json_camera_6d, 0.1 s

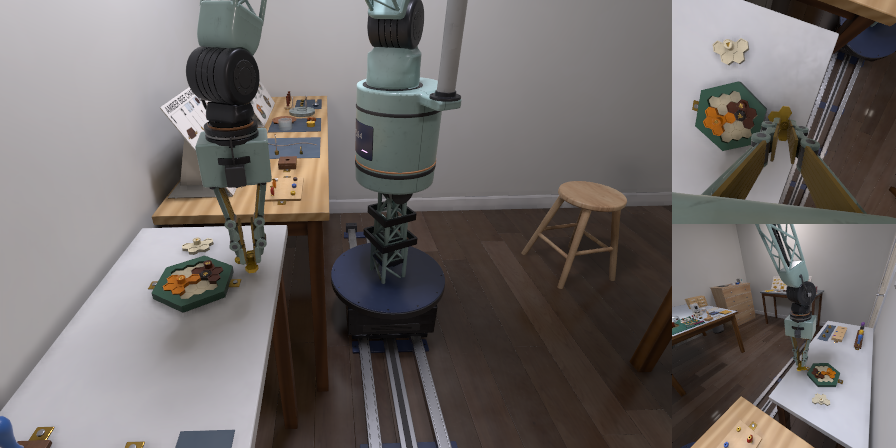R -176 54 791, 1 86 51, 98 -10 15, 16. Base. Camera 1316, -1 -86 -51
{"arm": {"position": [-0.176, 0.054, 0.791], "rotation": [-0.184, -0.500, 0.846, 0.983, -0.102, 0.154], "gripper": 0.016}, "base": [0.000, 0.000, 0.000]}

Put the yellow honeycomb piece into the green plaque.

{"arm": {"position": [-0.199, 0.043, 0.787], "rotation": [-0.480, -0.443, 0.757, 0.877, -0.257, 0.406], "gripper": 0.000}, "base": [0.000, 0.000, 0.000]}
